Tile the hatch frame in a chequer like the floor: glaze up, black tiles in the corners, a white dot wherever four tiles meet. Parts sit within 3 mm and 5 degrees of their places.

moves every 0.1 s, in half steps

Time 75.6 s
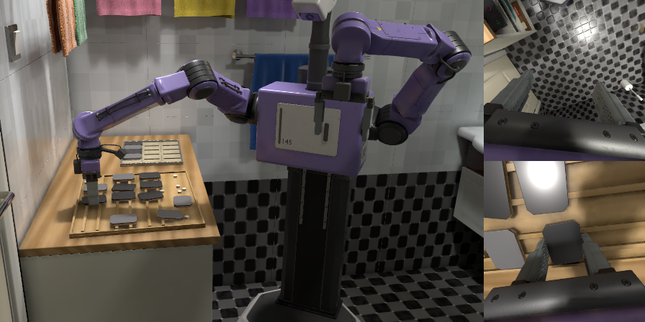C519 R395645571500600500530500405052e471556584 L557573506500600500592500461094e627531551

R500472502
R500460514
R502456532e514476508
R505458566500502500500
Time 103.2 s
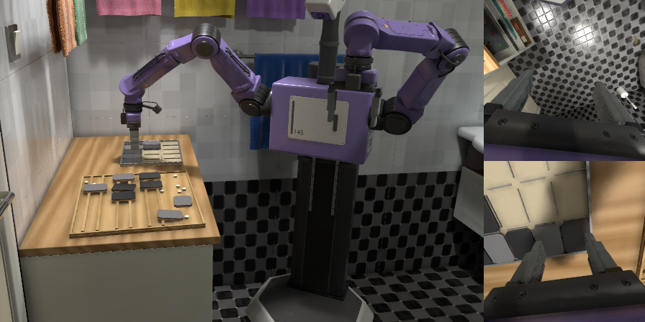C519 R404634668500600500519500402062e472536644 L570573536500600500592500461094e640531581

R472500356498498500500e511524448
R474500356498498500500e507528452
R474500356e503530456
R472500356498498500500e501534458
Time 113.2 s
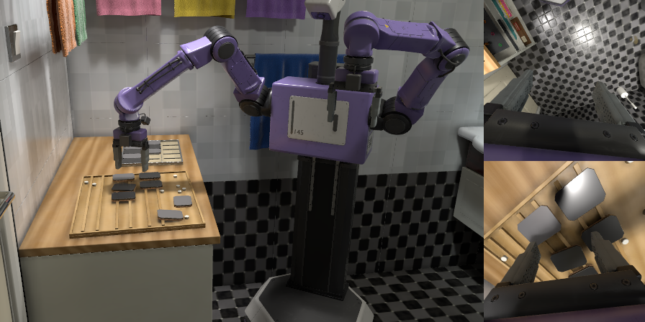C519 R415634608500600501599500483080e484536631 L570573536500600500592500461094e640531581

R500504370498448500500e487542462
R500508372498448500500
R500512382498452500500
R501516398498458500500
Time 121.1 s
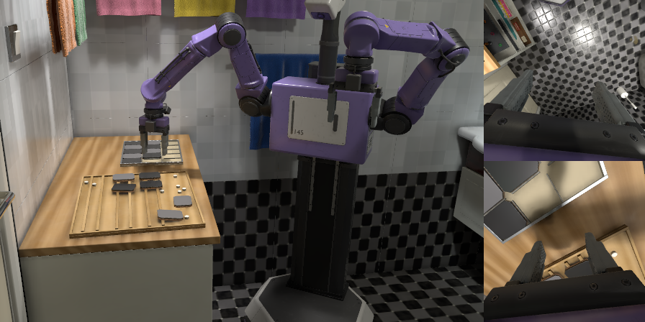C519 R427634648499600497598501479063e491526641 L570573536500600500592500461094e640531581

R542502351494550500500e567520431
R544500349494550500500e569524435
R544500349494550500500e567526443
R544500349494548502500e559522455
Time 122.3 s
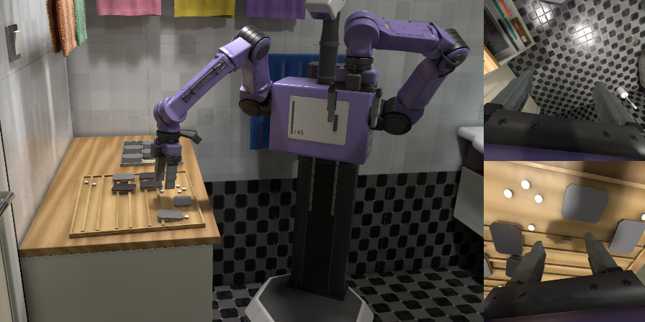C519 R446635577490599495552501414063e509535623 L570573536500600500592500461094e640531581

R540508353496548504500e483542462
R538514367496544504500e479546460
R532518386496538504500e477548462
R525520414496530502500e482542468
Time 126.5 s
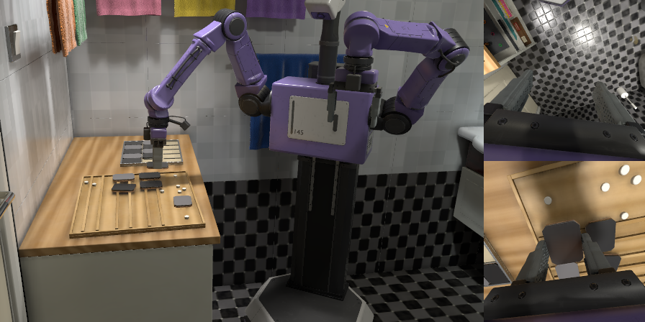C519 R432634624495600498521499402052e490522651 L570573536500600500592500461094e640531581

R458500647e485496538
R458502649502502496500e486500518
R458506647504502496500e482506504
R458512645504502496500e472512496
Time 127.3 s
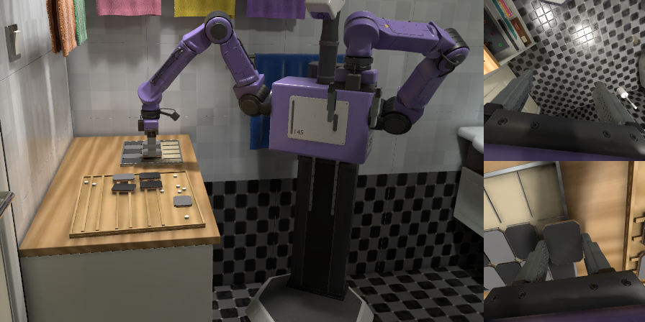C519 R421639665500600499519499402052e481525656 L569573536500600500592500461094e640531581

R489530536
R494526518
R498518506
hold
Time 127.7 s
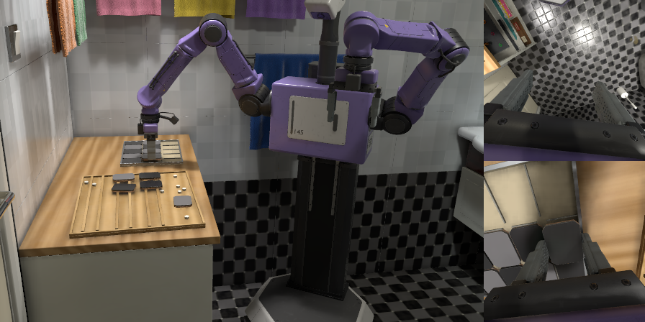C519 R420643668500600500519500402052e477527657 L570573536500600500592500461094e640531581

hold
R500500500
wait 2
R500504502
R500510502500502498500
R500512502
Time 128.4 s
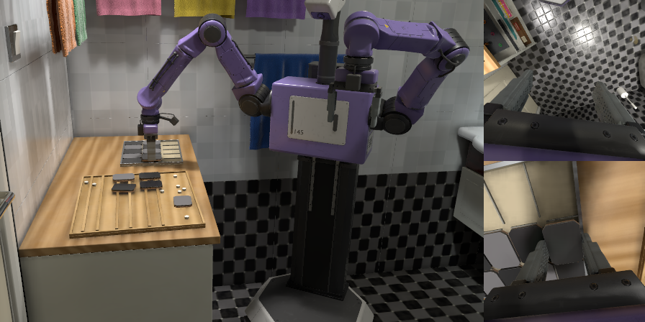C519 R420644668500600500519500402052e476527657 L570573536500600500592500461094e640531581

R500512500500500498510
hold
R500504500
hold
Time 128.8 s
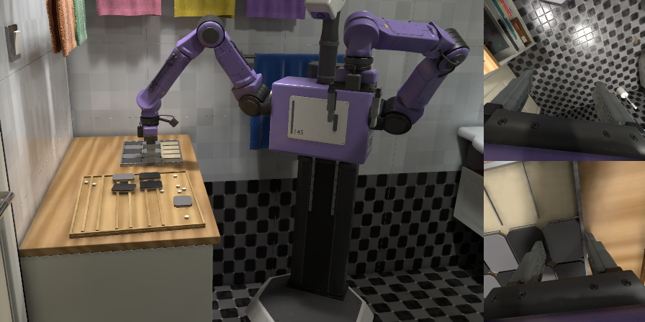C519 R420646668501600500519500402062e475528657 L570573536500600500592500461094e640531581

hold
hold
R500486500
R500472498
R500456486500502500500
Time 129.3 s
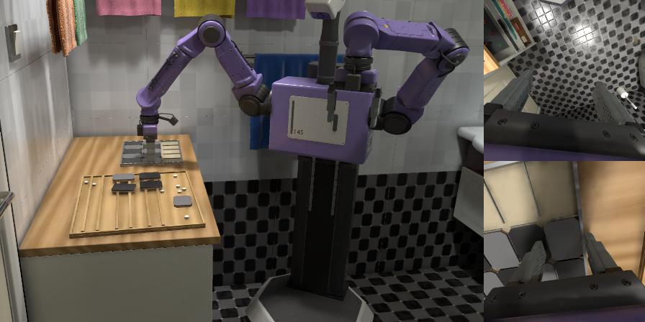C519 R420643668501600500519500402062e476527657 L569573536500600500592500461094e640531581

R498448468
R493450432500504500500
R487458398500506500500
R484472372500506500500
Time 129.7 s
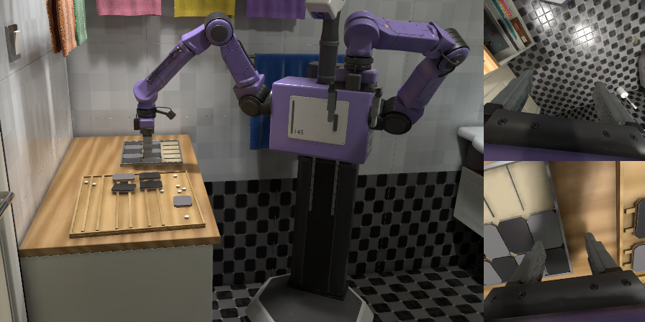C519 R418636657500600500516500401062e481526653 L570573536500600500592500461094e640531581

R484484360500508500500
R484492354500508500500
R484496352500508502500e507532430
R484500352498508500500e503536432
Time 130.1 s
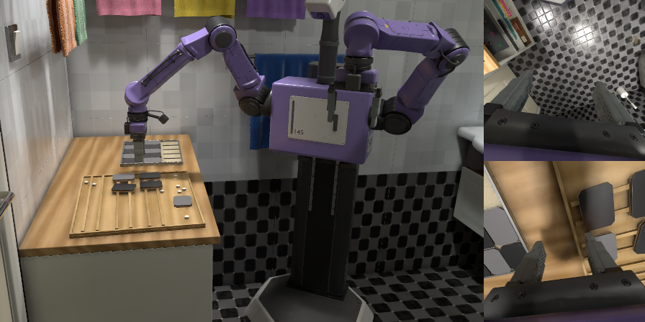C519 R416634634500600501512501401062e483529642 L570573536500600500592500461094e640531581

R484502350498508500500
R484506352498508500500
R484508354498508500500
R484512366
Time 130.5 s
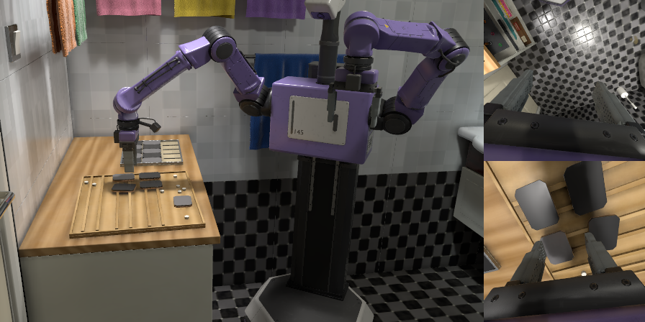C519 R413635611500600500507500400062e482536632 L570573536500600500592500461094e640531581

R486516384498506502500
R489520412
R493522440
R496522466500502500500
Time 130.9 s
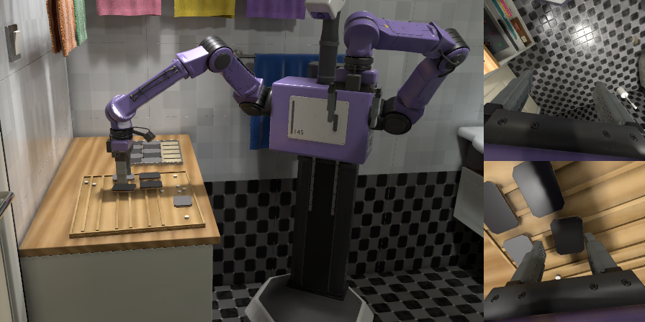C519 R411638597500600500505500400062e480543626 L570573536500600500592500461094e640531581

R498522486
R498516496
hold
hold
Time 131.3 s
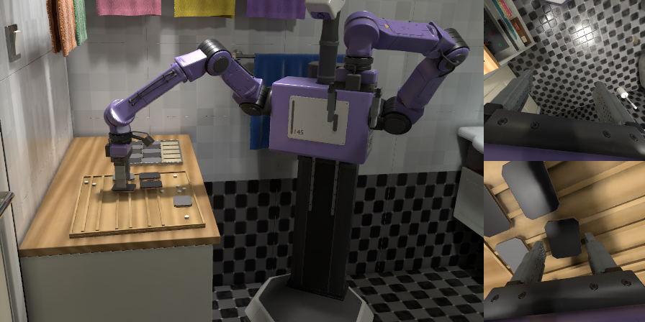C519 R411641596500600500505500400062e479545625 L570573536500600500592500461094e640531581

hold
R502510500498500500500
R502520500
R500524500
R500520500
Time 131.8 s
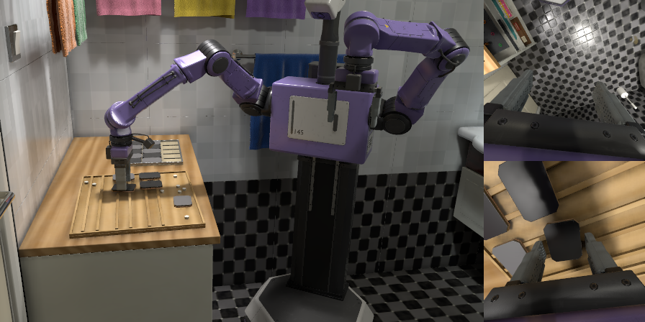C519 R411643596500600500505500400062e478546624 L570573536500600500592500461094e640531581

hold
hold
hold
R500500500500500500492
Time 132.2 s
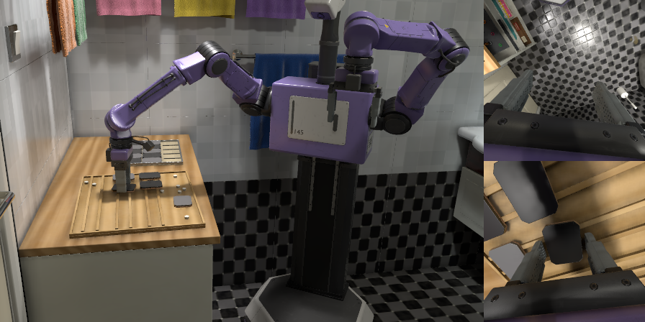C519 R411644596500600500505500400062e478547624 L570573536500600500592500461094e640531581

hold
R500500500500500500492
R500500500500500500492
hold
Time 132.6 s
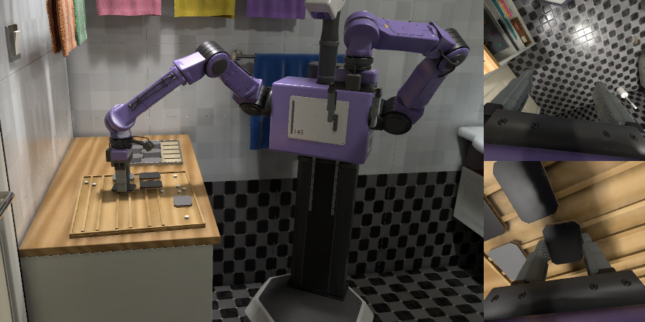C519 R411644596500600499505499400052e478547624 L570573536500600500592500461094e640531581

hold
R500500502500500500492
hold
hold
R500500500
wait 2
R500486500
R500472502
R502460514e516478508
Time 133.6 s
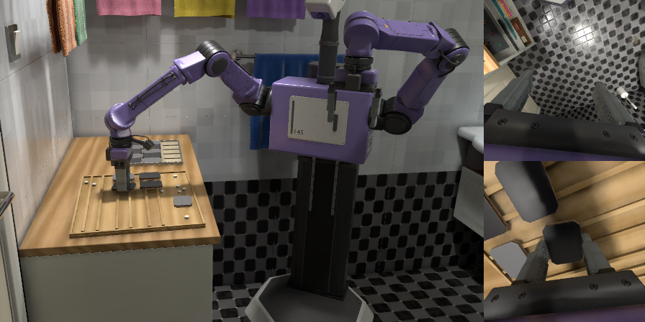C519 R411643596500600499505499400052e478546624 L569573536500600500592500461094e640531581

R504454534
R509456568500498500500
R513462600
R518474626500496500500
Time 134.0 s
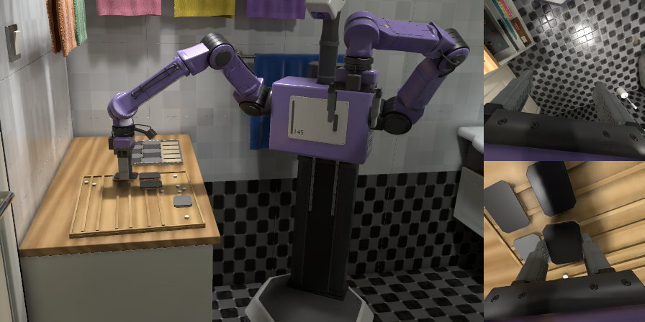C519 R412636604500600499505499400052e481540628 L570573536500600500592500461094e640531581

R518484640
R520492646502496500500e511454556
R520498648502496498500e507460556
R520500648502494498500e505466556
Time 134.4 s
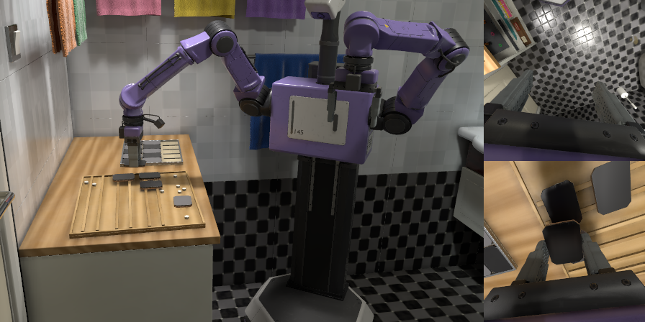C519 R415634627499600499507499400052e483531638 L570573536500600500592500461094e640531581

R520500648
R520500648502496500500
R520500648502496500500
R520500648502494500500e495478562
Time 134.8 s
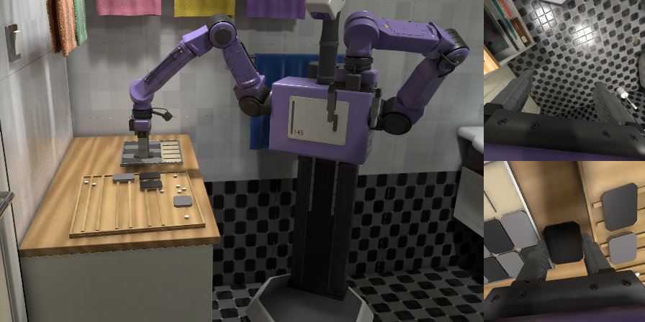C519 R418634650500600499510499400052e483526648 L570573536500600500592500461094e640531581

R520500648e493488542
R520500648500494500500e490496524
R520500648e484504514
R520500648502496500500e474512508
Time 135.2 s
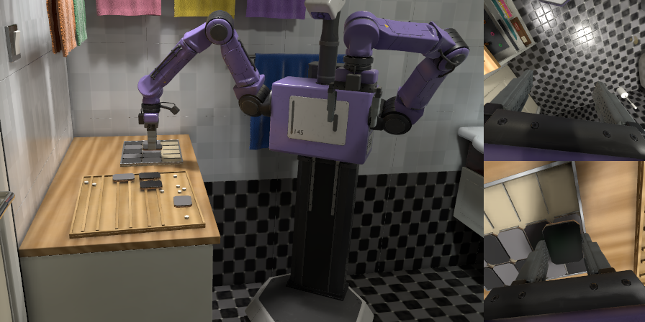C519 R421634674500600499513499401052e482525654 L570573536500600500592500461094e640531581

R518500648502496500500e468512516
R518500648502496500500e462516523
R518500648502494500500e456518533
R518504650e448526535
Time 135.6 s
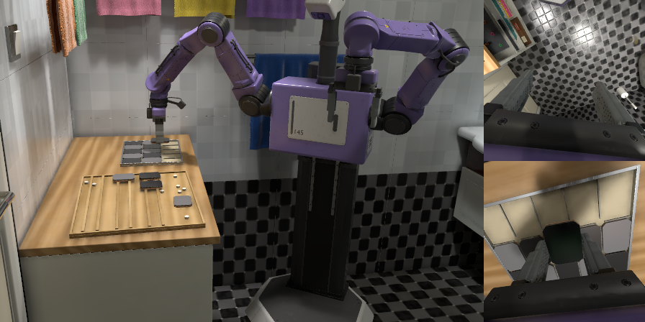C519 R424635697500600499515499401052e476527658 L570573536500600500592500461094e640531581

R518510646502494500500e443532539
R518518636e441538541
R516524618e443540539
R511530590502498502500e448540529
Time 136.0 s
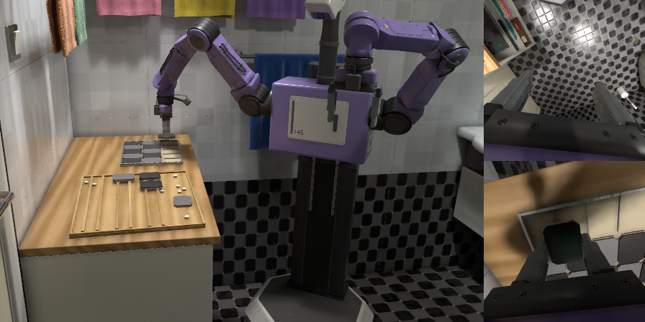C519 R427637719500600499518499402052e467532665 L570573536500600500592500461094e640531581

R507534560e460534525
R502532534
R502526516
R500516506
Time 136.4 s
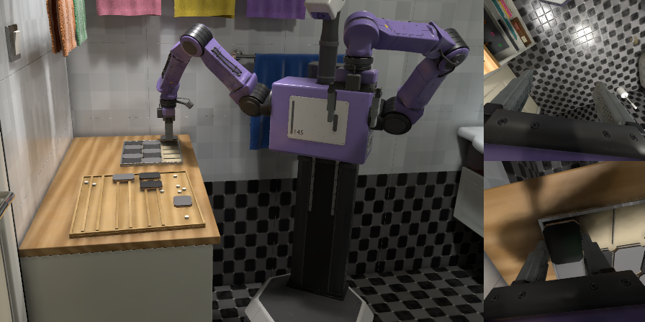C519 R428642726500600500518500402052e462537669 L570573536500600500592500461094e640531581

hold
R500504500
hold
hold
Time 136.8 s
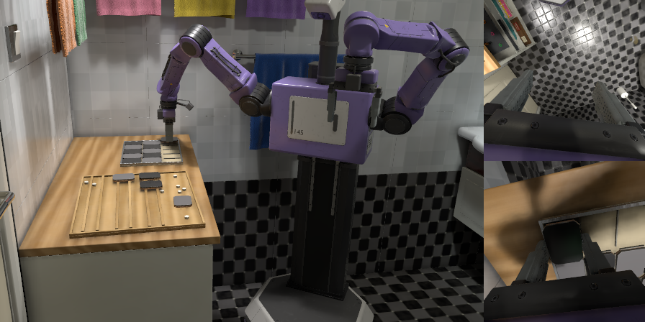C519 R428643727500600500518500402052e461537669 L570573536500600500592500461094e640531581

hold
R500506500
R500510498500498498500
R500512498
R500512500500500498510
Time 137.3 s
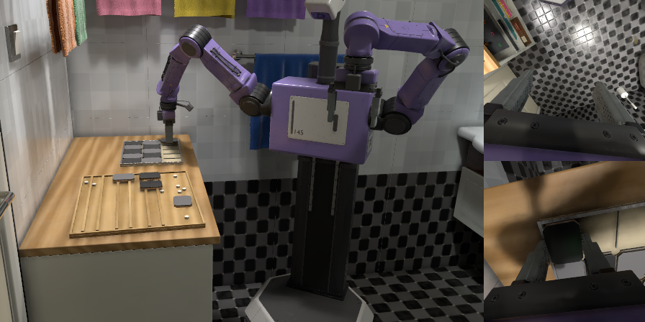C519 R428645726500600500519500402052e461538669 L570573536500600500592500461094e640531581

hold
hold
hold
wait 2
R500486500
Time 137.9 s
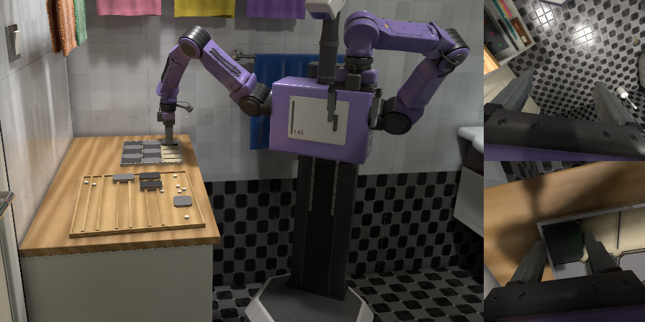C519 R428646727501600500519500402062e460538670 L570573536500600500592500461094e640531581

R500472496
R498456484
R496450466
R487450432502498500500
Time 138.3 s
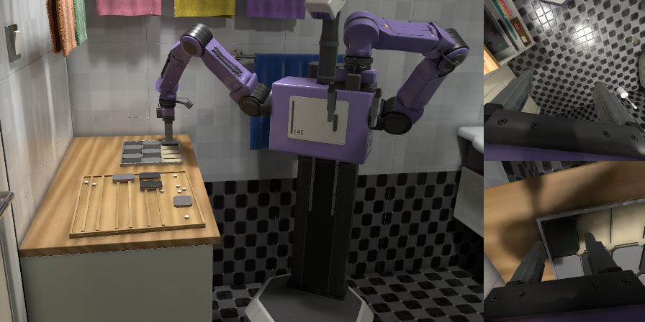C519 R427640725500600500518500402062e463536667 L570573536500600500592500461094e640531581

R481458398e539480421
R474470372500498500500e543486411
R472482358e543492411
R472492354498498500500e543498417
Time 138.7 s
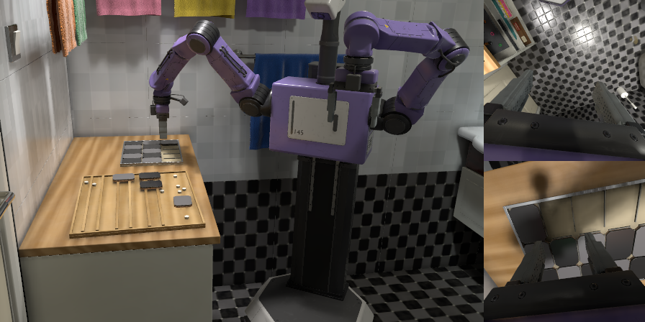C519 R424635707500600501519501402062e469533654 L570573536500600500592500461094e640531581

R470498352e541502423
R470500350e541504429
R470500350498498500500e539508433
R470500348
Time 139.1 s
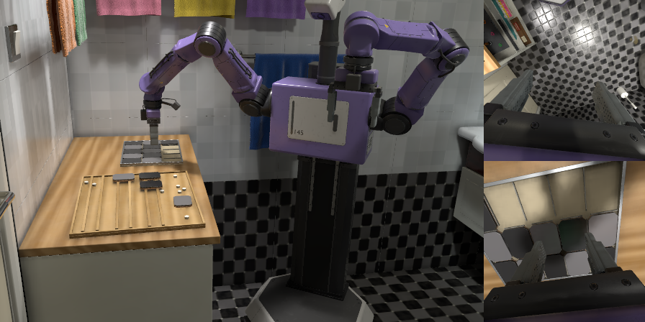C519 R419634684500600501520500402062e476534642 L570573536500600500592500461094e640531581

R472500350498498500500
R470500350
R470500350498498500500e525520448
R470500350e521526450
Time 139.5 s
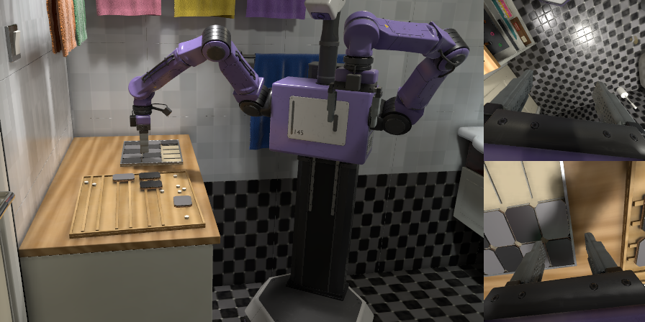C519 R414634660500600500521500402062e481536633 L570573536500600500592500461094e640531581

R470502348498496500500
R470506348
R470508352
R474512364e499536464
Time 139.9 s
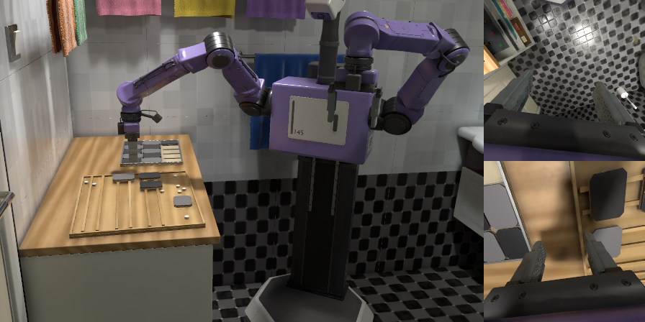C519 R409635636500600500523500403062e483541626 L570573536500600500592500461094e640531581

R476516382
R483518410498498502500
R487520440
R494522466
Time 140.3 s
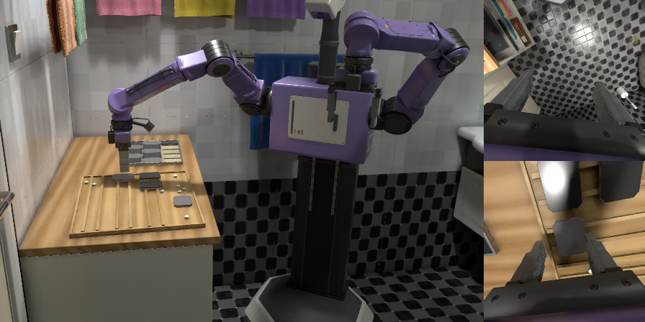C519 R406638620500600500523500403062e482546622 L570573536500600500592500461094e640531581

R496522486
R498516494500500500500
hold
R500504500
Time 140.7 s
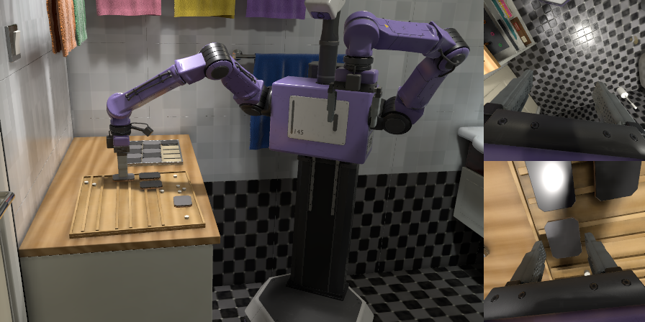C519 R406640618500600500523500403062e481548621 L570573536500600500592500461094e640531581

hold
hold
hold
R500510500500502500500
R500518500
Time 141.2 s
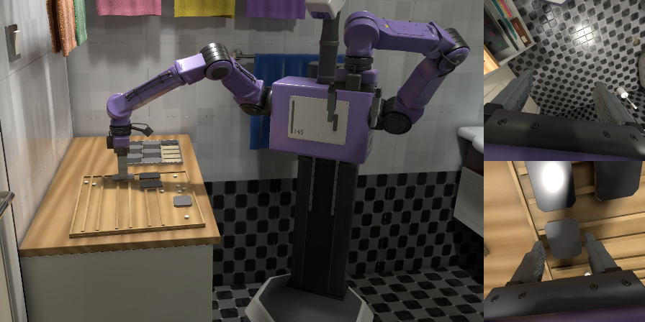C519 R406641618500600500523500403062e481548621 L570573536500600500592500461094e640531581

R500522500
R500518500500502500500
R500512500
hold
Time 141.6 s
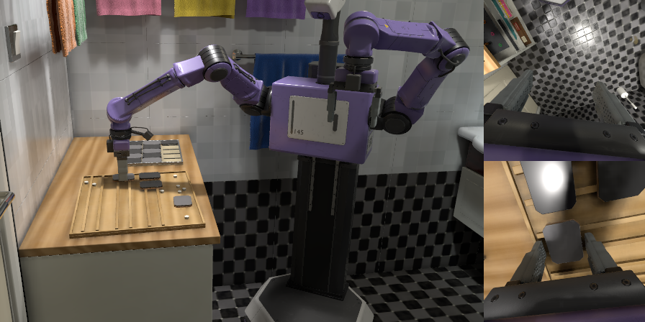C519 R406644618500600500522500402062e480550620 L570573536500600500592500461094e640531581

hold
R500500500500500500492
hold
R500500500500500500492
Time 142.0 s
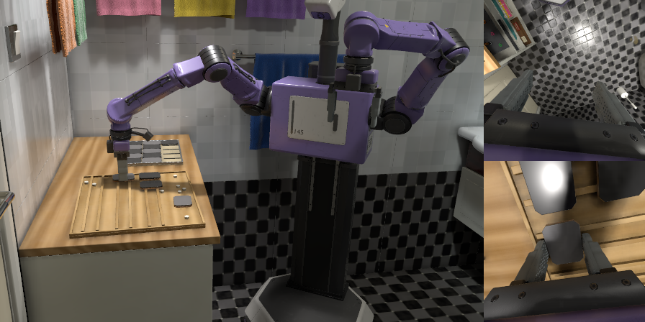C519 R406644618500600500522500402054e480550620 L570573536500600500592500461094e640531581

hold
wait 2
R500486500500500500492
R500472502
R504458514
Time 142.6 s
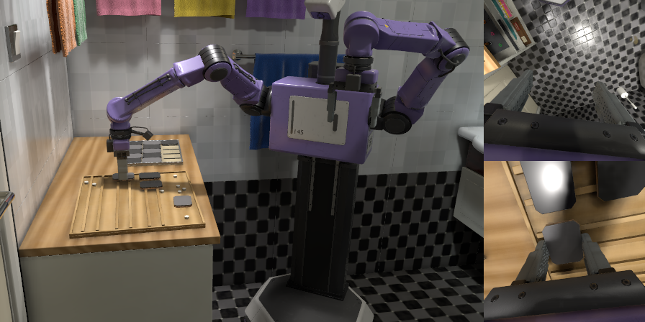C519 R406643618500600500522500402052e480549621 L569573536500600500592500461094e640531581

R510454534e518472512
R519456568e520466518
R525462600e520460524
R532474626500502500500e514458530
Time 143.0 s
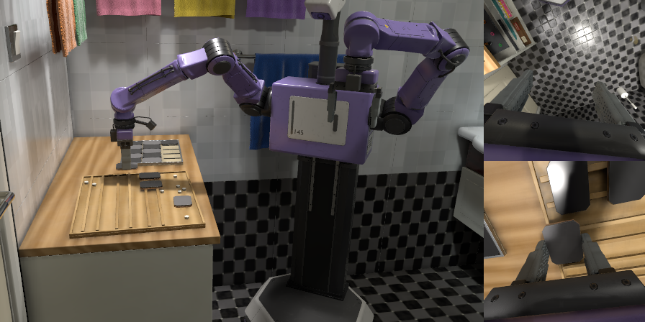C519 R408636626500600500522500402052e483544623 L570573536500600500592500461094e640531581

R538486639e506460534
R540494643e501464536
R540498645e493468540
R540500645e487472542
